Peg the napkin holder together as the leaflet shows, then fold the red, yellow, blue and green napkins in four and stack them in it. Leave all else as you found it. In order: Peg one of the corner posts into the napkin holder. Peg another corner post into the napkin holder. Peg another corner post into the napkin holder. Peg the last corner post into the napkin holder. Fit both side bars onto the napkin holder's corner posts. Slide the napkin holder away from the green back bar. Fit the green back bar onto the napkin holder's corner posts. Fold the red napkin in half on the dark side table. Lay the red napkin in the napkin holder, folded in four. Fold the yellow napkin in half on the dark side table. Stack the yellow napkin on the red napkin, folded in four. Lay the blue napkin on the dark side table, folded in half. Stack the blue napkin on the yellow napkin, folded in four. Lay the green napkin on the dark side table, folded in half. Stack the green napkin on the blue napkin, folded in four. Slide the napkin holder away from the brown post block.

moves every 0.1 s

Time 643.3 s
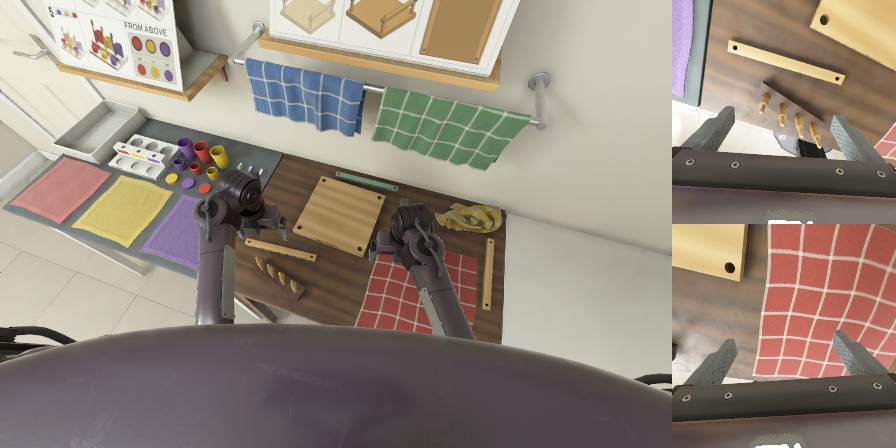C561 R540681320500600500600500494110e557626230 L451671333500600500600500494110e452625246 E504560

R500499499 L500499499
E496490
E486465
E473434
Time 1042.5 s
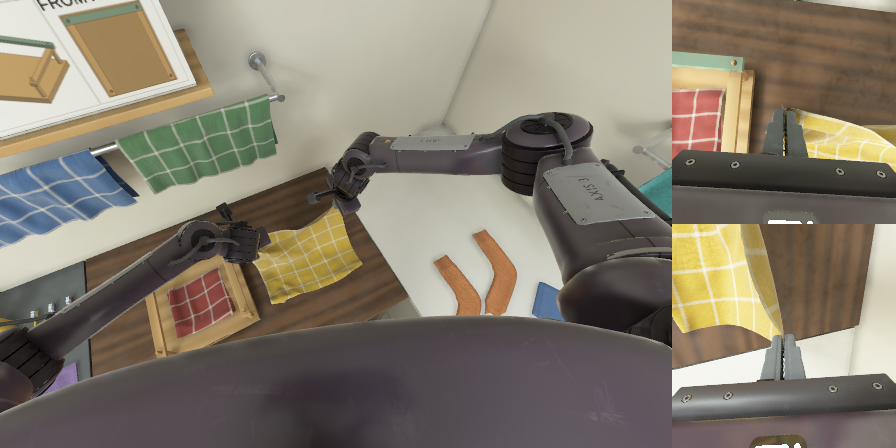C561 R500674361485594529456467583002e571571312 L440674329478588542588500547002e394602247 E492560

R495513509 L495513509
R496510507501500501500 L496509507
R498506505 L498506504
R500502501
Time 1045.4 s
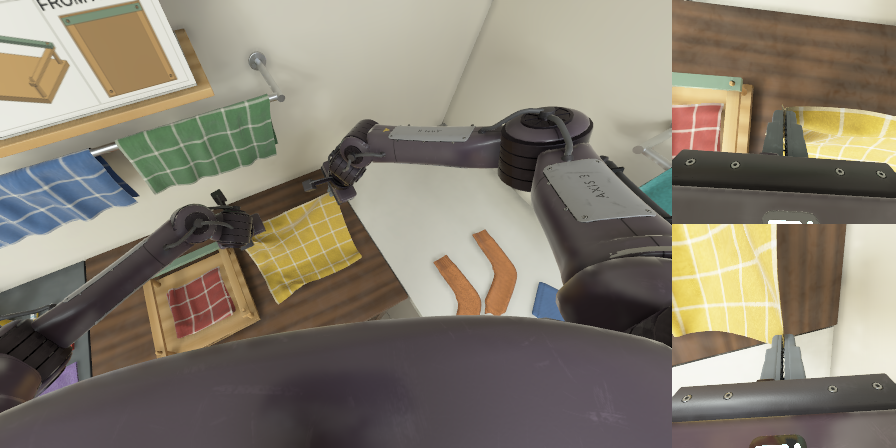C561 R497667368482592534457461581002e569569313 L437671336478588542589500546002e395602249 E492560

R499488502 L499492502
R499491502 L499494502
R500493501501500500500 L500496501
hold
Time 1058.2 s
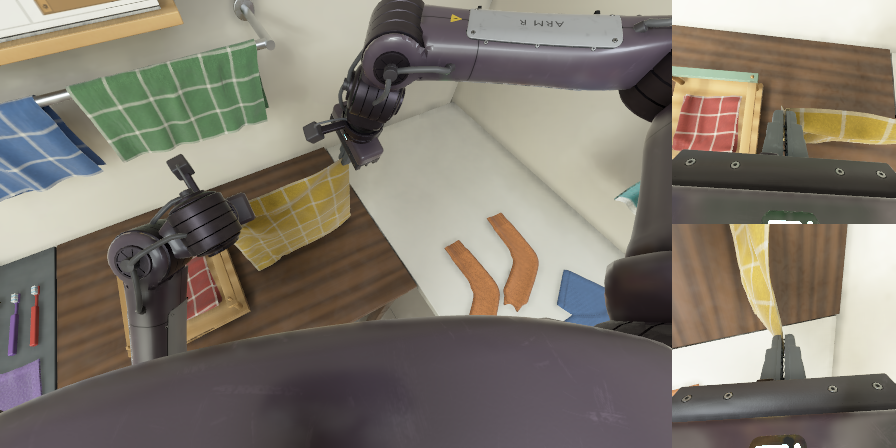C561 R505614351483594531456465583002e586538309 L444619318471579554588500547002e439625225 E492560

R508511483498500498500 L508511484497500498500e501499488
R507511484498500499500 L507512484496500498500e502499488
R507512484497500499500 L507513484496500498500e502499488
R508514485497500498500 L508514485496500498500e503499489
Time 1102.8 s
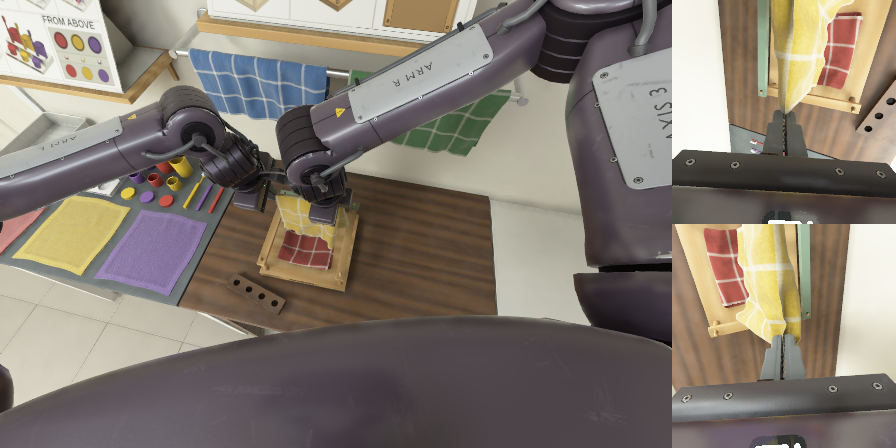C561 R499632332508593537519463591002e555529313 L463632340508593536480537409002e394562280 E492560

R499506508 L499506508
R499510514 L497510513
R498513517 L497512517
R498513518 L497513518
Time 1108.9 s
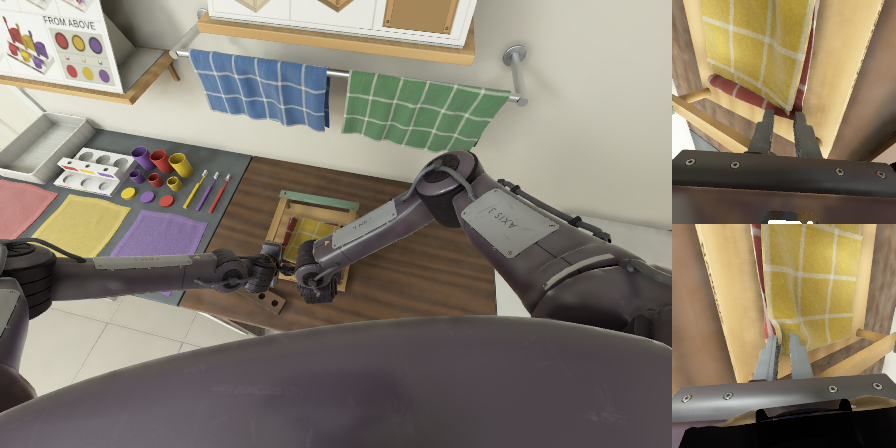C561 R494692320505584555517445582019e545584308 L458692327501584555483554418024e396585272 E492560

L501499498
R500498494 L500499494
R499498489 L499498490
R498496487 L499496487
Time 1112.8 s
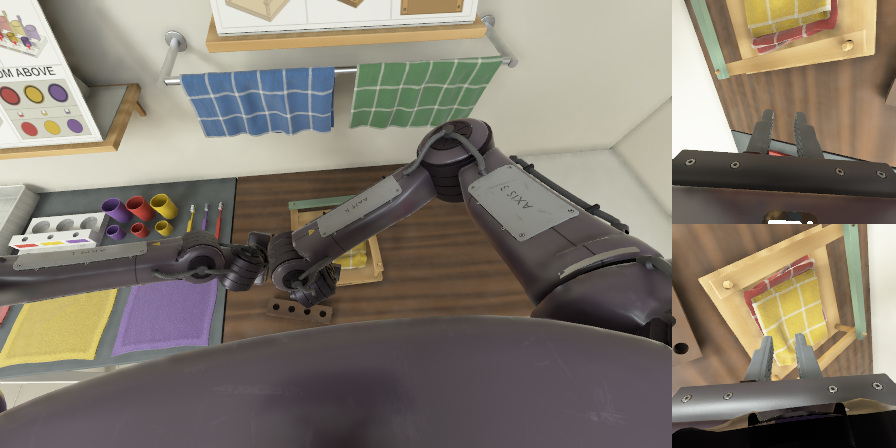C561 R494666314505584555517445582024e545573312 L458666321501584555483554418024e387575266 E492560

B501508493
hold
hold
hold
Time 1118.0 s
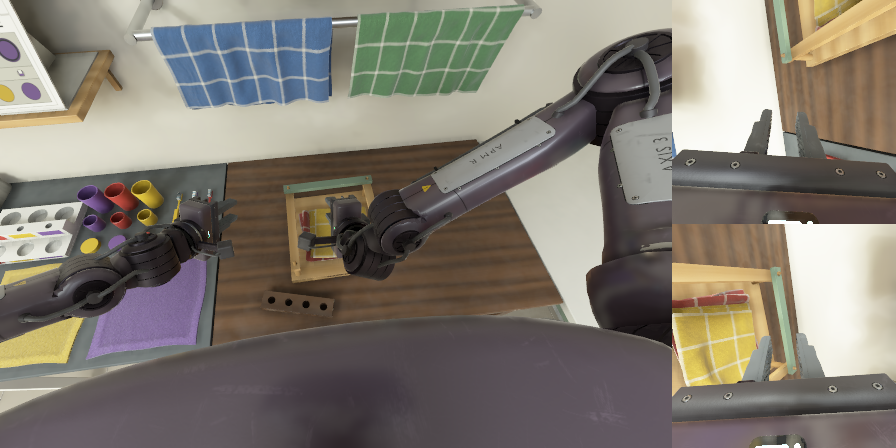C561 R497631332470555578499418557027e580548313 L443631330525556579485583446027e370559232 E492560

Re513508496
Re511508495
Re510508496
Re511510495
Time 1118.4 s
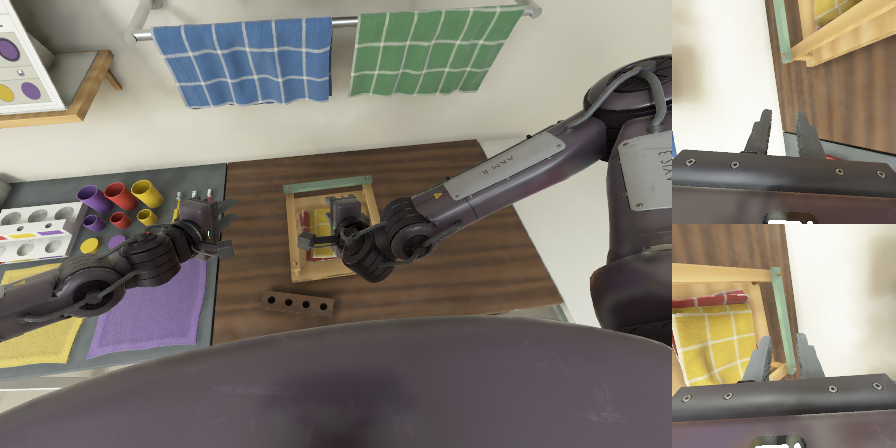C561 R497631332470555578499418557027e586552310 L443631330525556579485583446027e370559232 E492560

Re509510495
Re507511495
Re507512495
Re507514495
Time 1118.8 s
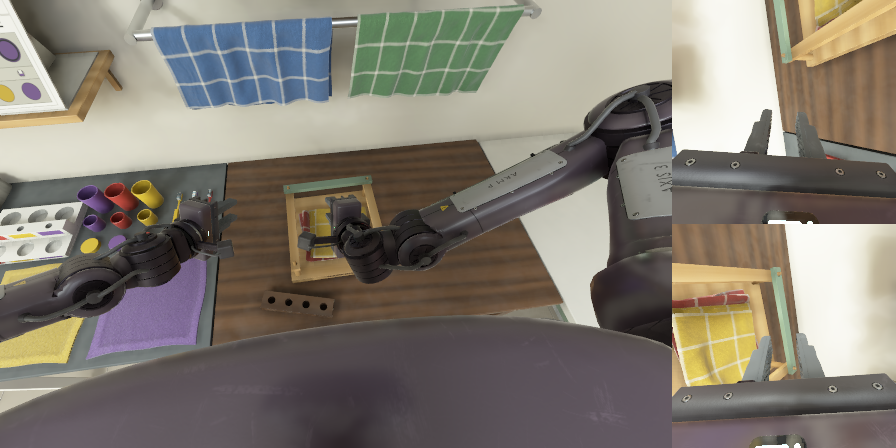C561 R497631332470555578499418557027e590558308 L443631331525556579485583446027e370559232 E492560

Re507516494
Re506518494
Re506519493
Re505520493
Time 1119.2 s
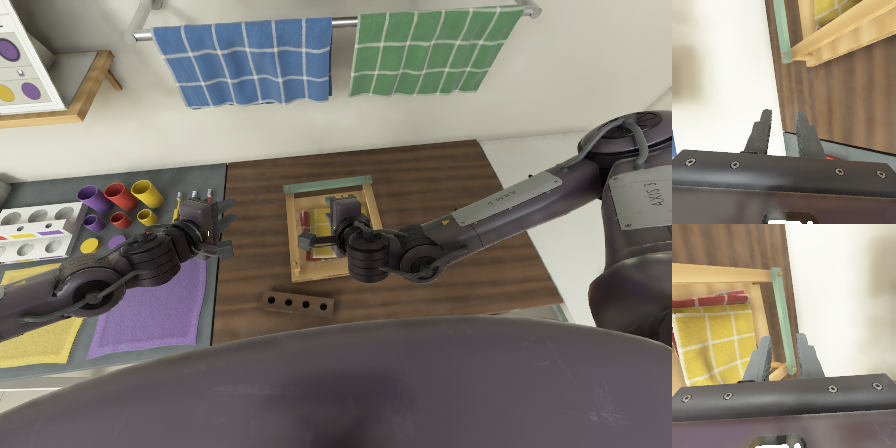C561 R497631332470555578499418557027e593565305 L443631331525556579485583446027e370559232 E492560

R501496503503497501500e504507496 L498496501503502499500
R504491510508493503500e502488501 L492490505507503496500
R505486515511490504500e506484501 L487487506510504495500
R505485515512489504500e514493493 L486485507511505495500
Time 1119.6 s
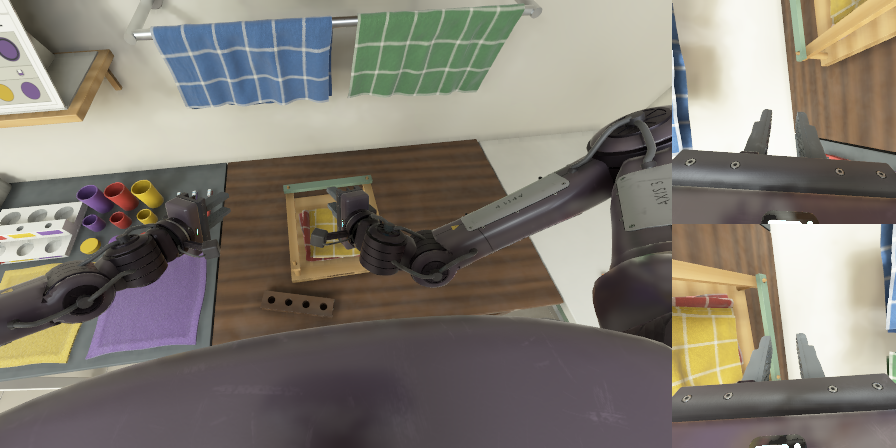C561 R498626337459544580497412547027e595563305 L439627333532545583488589456027e370558229 E492560

R505485514512489504500e519501487 L487485507511505494503
R506486514512489504500e521502484 L487485507511504494500
R506486515512489504503e522499483 L487485507511504495500
R505485514511489504500e519500484 L487485507511505495500
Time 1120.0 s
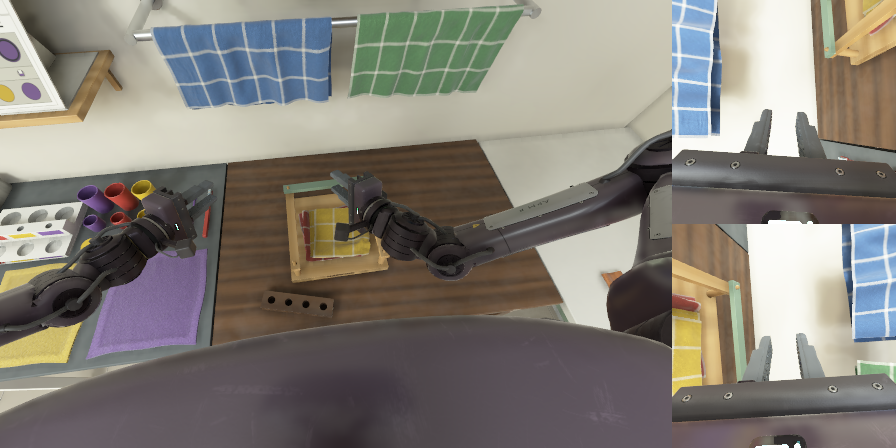C561 R500620344444527578495405530027e604563298 L433621337541528587493596472029e369557226 E492560

R505486514511489504500e516501485 L487485507510505495500
R505486514512489504500e513503486 L487485507511504494500
R504487514512490504500e509503490 L488486508511504495500
R503489513512491503500e505506493 L491489509511503497500
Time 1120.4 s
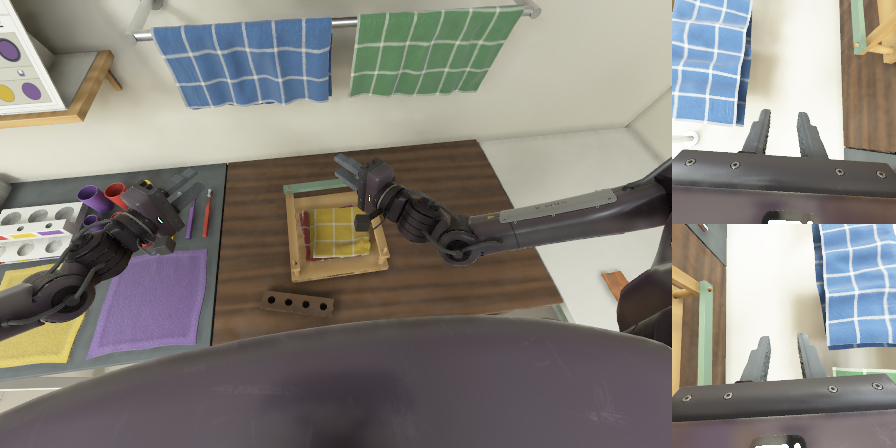C561 R501615350431510571498401512030e610564292 L427615341548511587499599488030e369558227 E492560

R503490513514494500500e502508496 L492490510513502500500
R503492512515498498500e495508503 L494491510514500504500
R502493511516501497500 L495492510515498506500
R501494511517501497500 L496492510515498506500
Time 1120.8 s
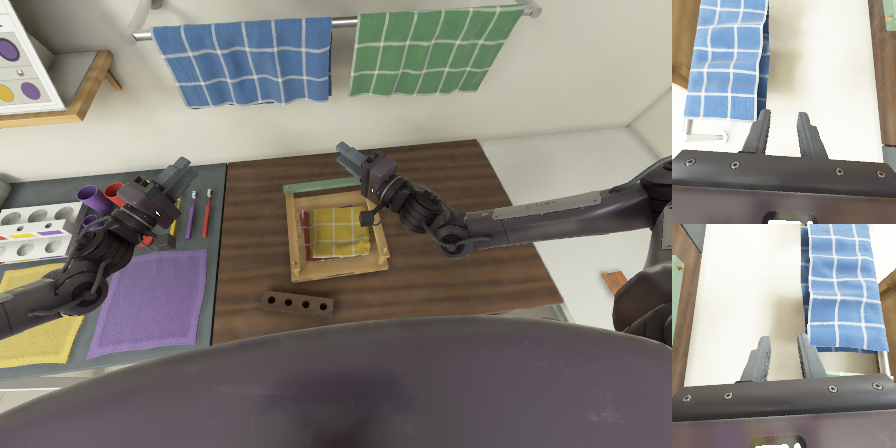C561 R502612356429496570494401488030e609567292 L424611345548495588493599510030e370562232 E492560

R501494511516501497500 L497493510514498507500
R501494511515501497500 L497493511514497507500
R501495511516501497500 L498494511514498506500
R500495511516501497500 L498494511515498506500
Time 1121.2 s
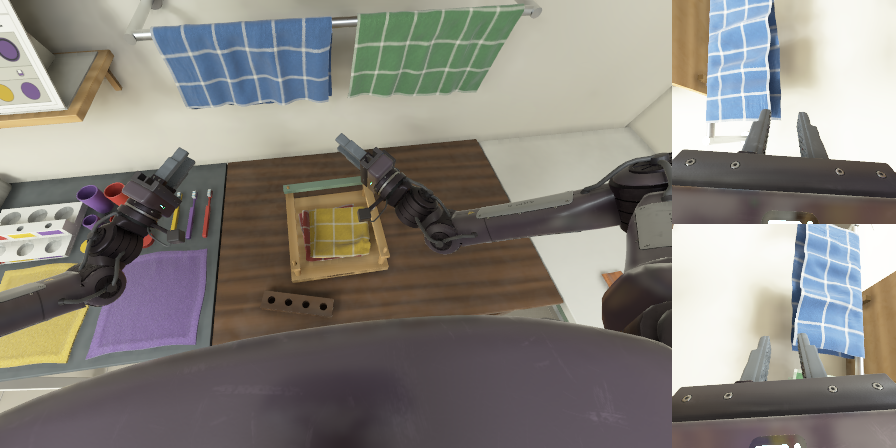C561 R502610362429483568489407465030e604571295 L422609350547481586483594530030e372567239 E492560

R500495511516501497500 L497494511515498506500
R500495511516501497500 L498493511515498506500
R500495511516501497500 L498493511514498506500e512516523
R501496510516501497500e487514503 L498494510514498507500
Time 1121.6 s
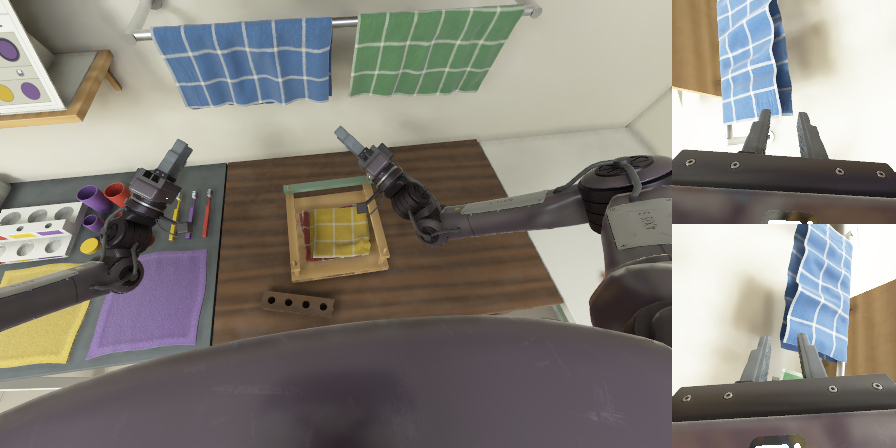C561 R502608366429471564485417446030e598576298 L421607355546468582474584547030e377575248 E492560

R501495510516501497500e488516501 L499493510514498507500
R501495510516502497500e488516500 L499494510514498506500e516523515
R500495510516502497500e486516501 L498493510515498506500e519527513
R500496510516501496500e484515502 L498494510515498506500e522528514
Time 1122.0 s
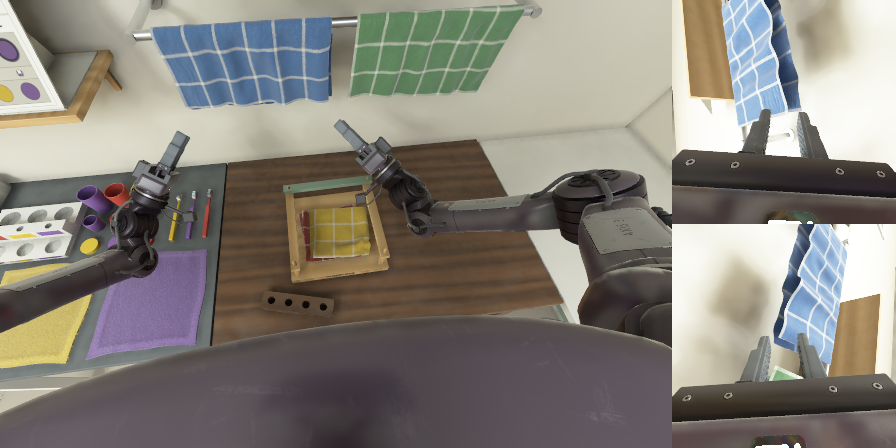C561 R502606371428460557479434428030e593582298 L420604360548455575465569564030e383583254 E492560

R500496510516501496500e483516501 L498494510515498506500e525527515
R500495510515501497500e482518500 L499494509514498506500e528527516
R500496509515501497500e479519499 L499494509514498506500e534528518
R501495509516501497500e476519499 L499492510515498506500e546530524
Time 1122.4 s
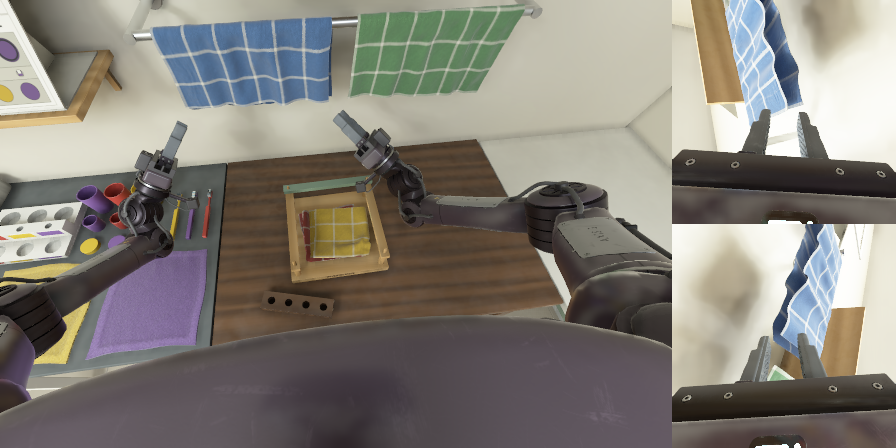C561 R501605376427451547475454415030e586589298 L419602365551444565457549576030e395595260 E492560

R501496508514501497500e476517499 L499494508513498506500e549526525
R501497506510501498500e481513499 L500498505508498504500e540516519
R500498502505500499500 L500499501504498502500e525508512
R500498499
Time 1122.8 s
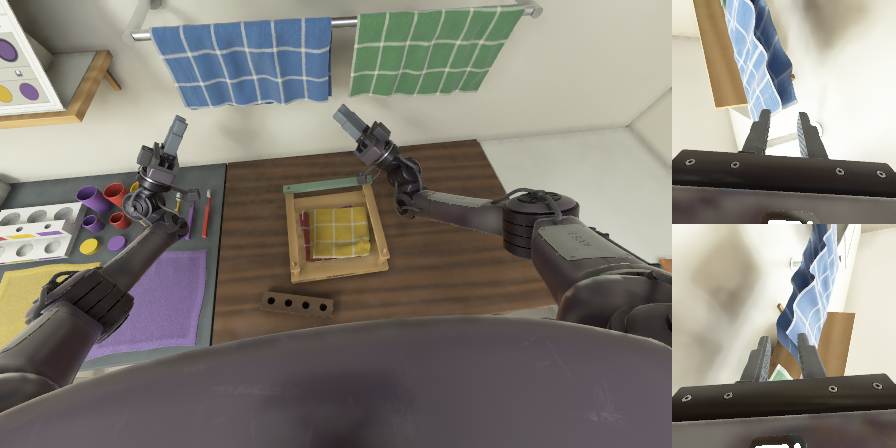C561 R501604379425447540474469409030e579594297 L418601367553439558452536580030e410602267 E492560

hold
hold
L501498498
hold
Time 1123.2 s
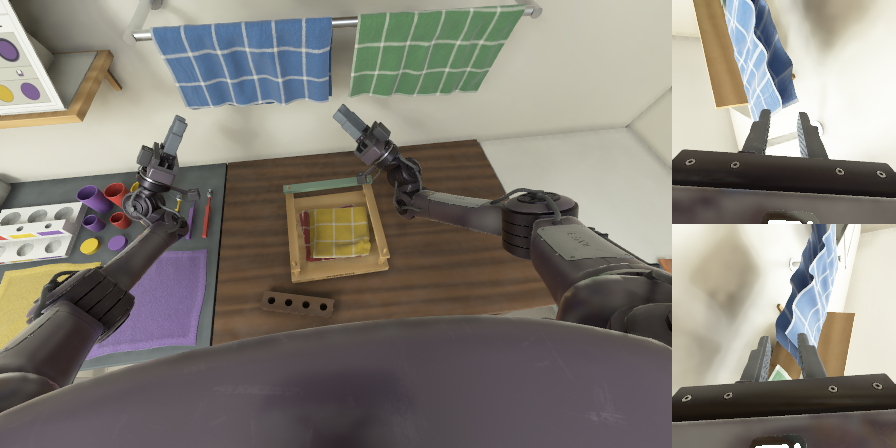C561 R501604379425447540474469409030e579594297 L418601368553439558452535580030e410602268 E492560

hold
hold
L501497498
R501498497 L501496497
L502496497
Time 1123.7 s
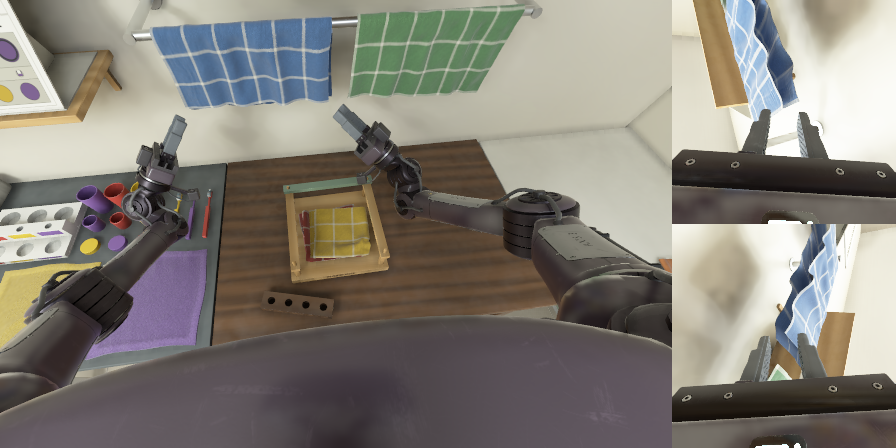C561 R502604379425447540473469409030e579594297 L418601367553439559452535580030e410602268 E492560

hold
hold
R498497498 L502496498
R497496497 L504495498e496499499
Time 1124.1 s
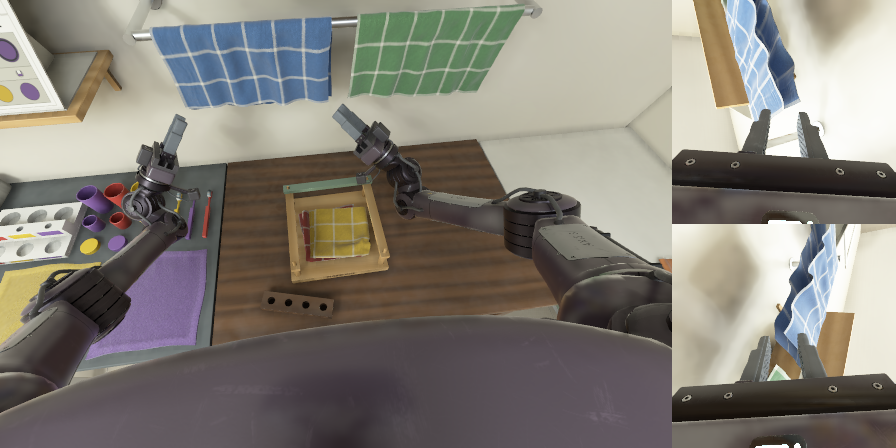C561 R501604379425447540474469409030e580594297 L418600367553439559452535580030e409602268 E492560

R496495496e501502498 L506494498e492497497
R494494496e502502498 L507493497e491496497
R493493496 L508492498e491497498
R494493497 L508492499e491496498
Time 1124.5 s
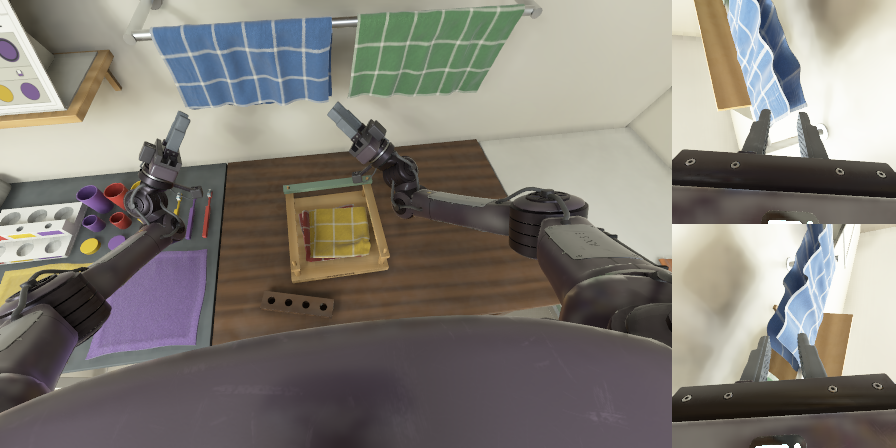C561 R498601378425447540474469409030e581593297 L421598368553439558452535581030e404600266 E492560

R494494500 L507493501e495497499
R494494502 L506493502e498498500
R494494502 L507493503e500499502
R494494502 L506493503e500499503
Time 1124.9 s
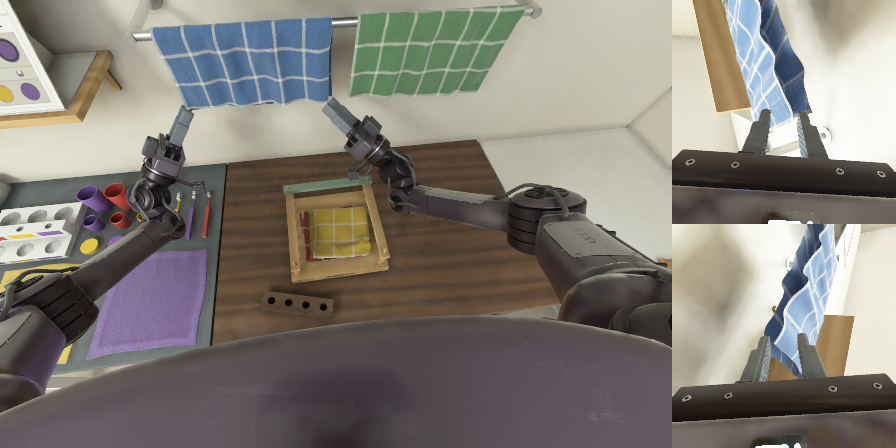C561 R496599379425447540474469409030e581592298 L424596369553439558452535581030e401598265 E492560

R494494502 L506493503e500500502
R494494502 L505492503e501499502
R495495501 L504494502e502500502
R497497500 L504496501e503502502
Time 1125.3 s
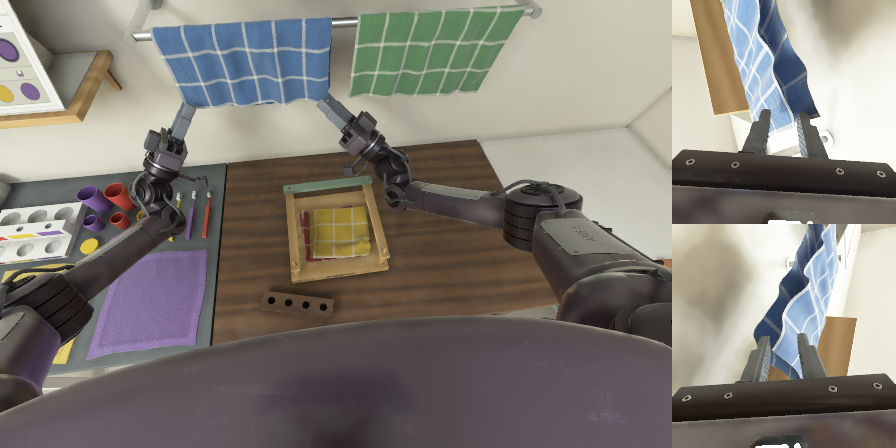C561 R493597380425447540474469409030e579592299 L425594371553439558452535581030e400597264 E492560

hold
R501498499
hold
L501498498
R501499498500500500493 L501498498500500500493
hold
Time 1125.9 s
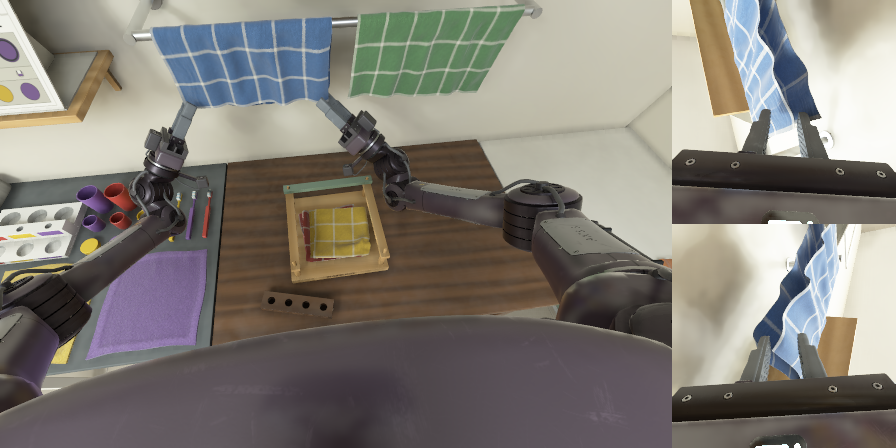C561 R492597380425447540474469409030e579592299 L426593371553439559452536580030e399597264 E492560

hold
R500499499501500500497
L501498499500500500493
R501498498
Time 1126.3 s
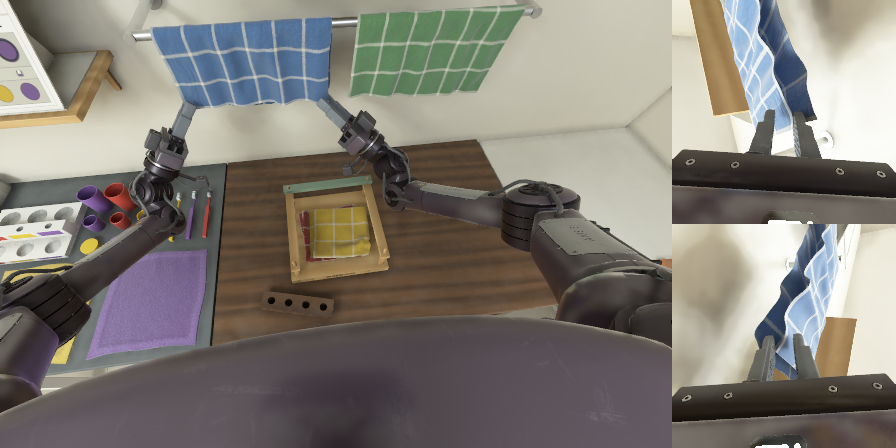C561 R492597380425447539474470408020e578592299 L426593371553439559452536580020e399597264 E492560

hold
hold
hold
R500499499500500500493 L501499498501500500493
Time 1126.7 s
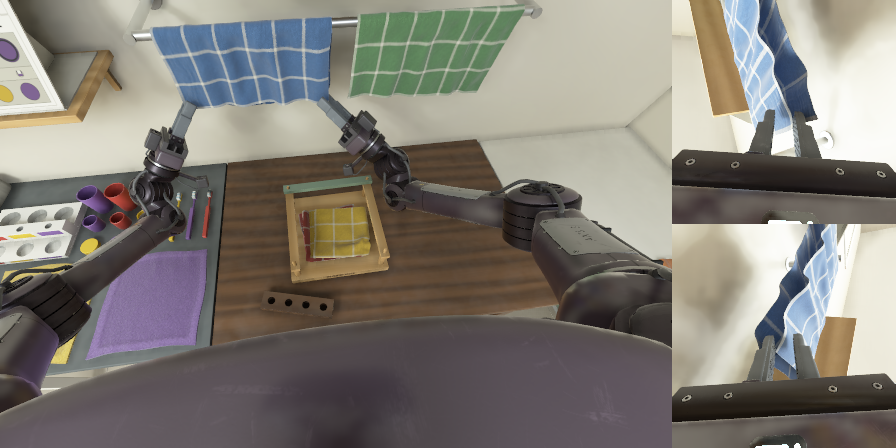C561 R493597380425447539474470408020e579592299 L426593371553439559452536580020e399597264 E492560

hold
L501499498500500500497
R501499498 L501498498
R501499498500500500496
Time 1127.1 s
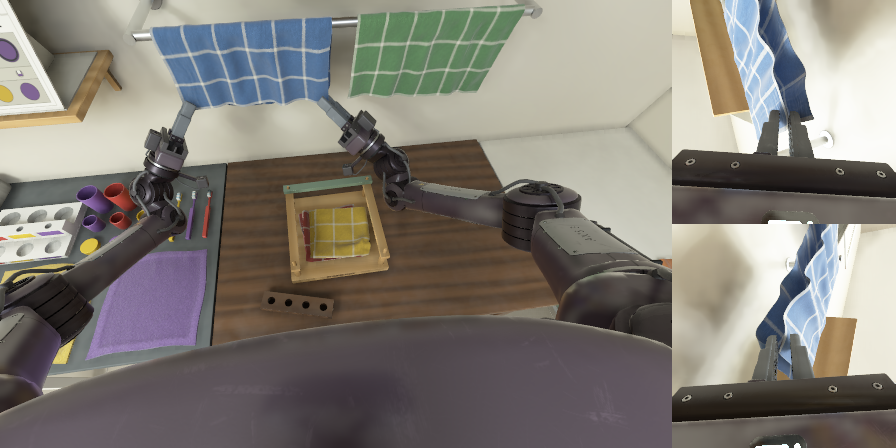C561 R492597380425447539474470409013e579592299 L426593371553439558452535581010e400597264 E492560

hold
hold
hold
R501498498500500500497 L501499498500500500497
hold
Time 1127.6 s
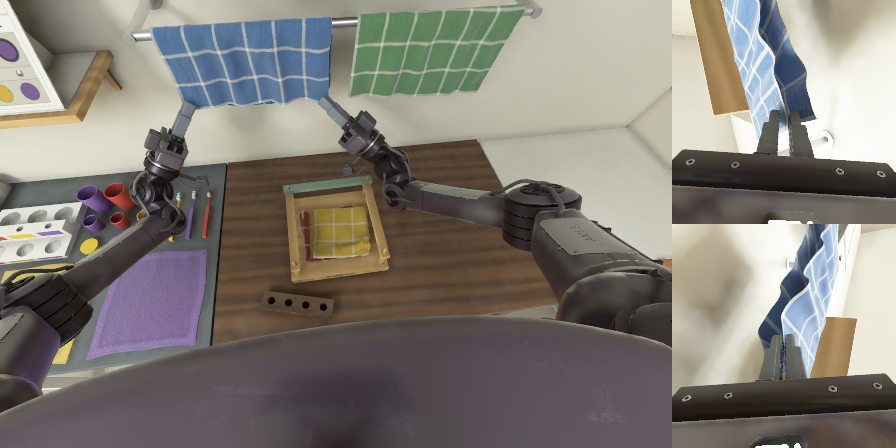C561 R492597380425447540474469409003e579592299 L426593371553439558453536581010e400597264 E492560

R501499498500500500497 L501498498500500500497
L501498499500500500497
R500499499 L501498499500500500497
hold
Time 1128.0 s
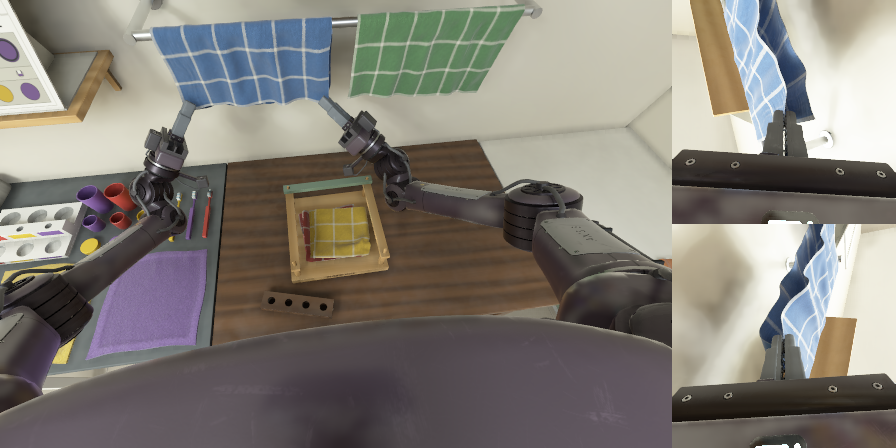C561 R492597380425447540473469409001e579592299 L426593371553439558453536580002e400597264 E492560

hold
R501498498500500500504
L501499498500500500497
hold
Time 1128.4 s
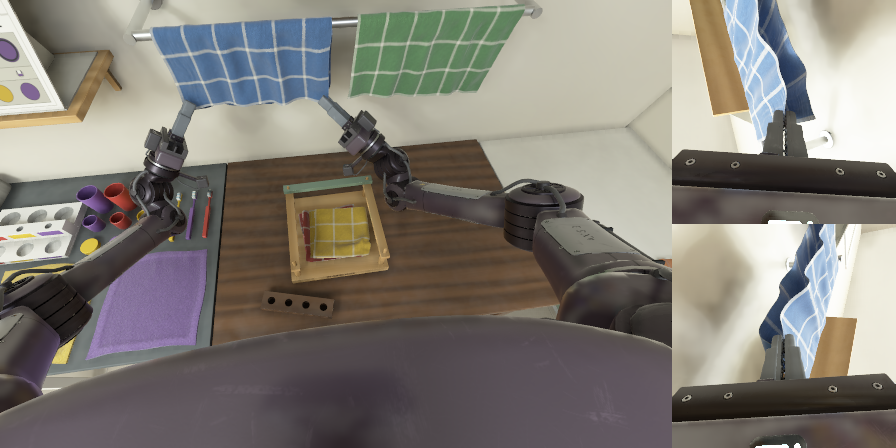C561 R492597380425447540473469409002e579591299 L426593371553439559453536580002e400597264 E492560

hold
L501498498500500501504
hold
hold
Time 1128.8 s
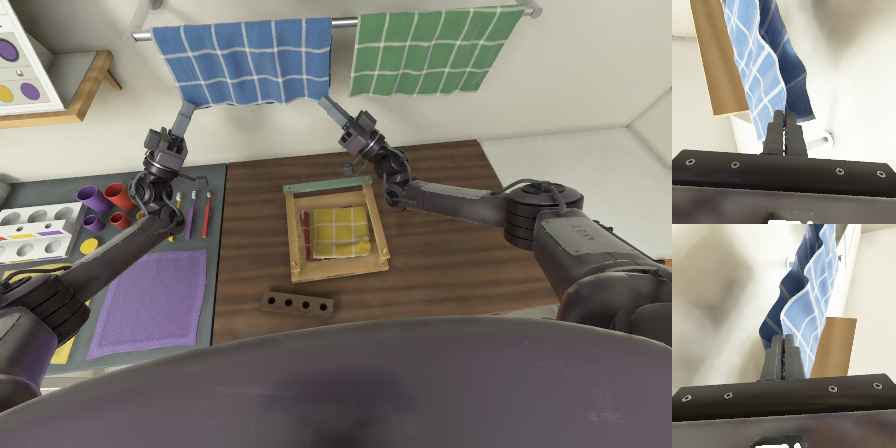C561 R492597380425447540473469409002e579591299 L426593371553439559452536580002e399597264 E492560

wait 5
L501499499
hold
hold
hold
